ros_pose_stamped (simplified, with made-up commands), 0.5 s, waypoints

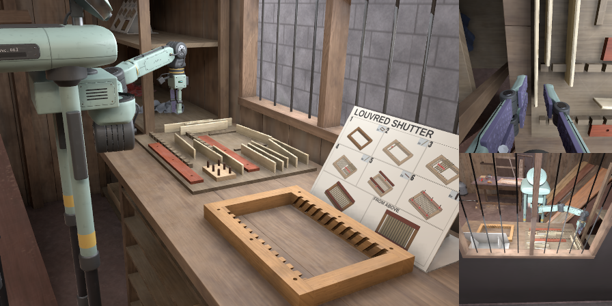R 614 508 113, -1 -1 -100, 1 -100 1, 23. Base. Camera -39 -1247 541, 43 84 -32, 89 -46 1
pose: {position: {x: 0.6137, y: 0.5081, z: 0.1133}, orientation: {x: 1.000, y: 0.003, z: -0.003, w: 0.007}}
gripper: {position: 0.0226}
base: {forward: 0.0000, left: 0.0000, turn_left: 0.000}

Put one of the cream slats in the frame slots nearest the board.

pose: {position: {x: 0.6215, y: 0.5060, z: 0.0503}, orientation: {x: 1.000, y: 0.003, z: -0.001, w: 0.000}}
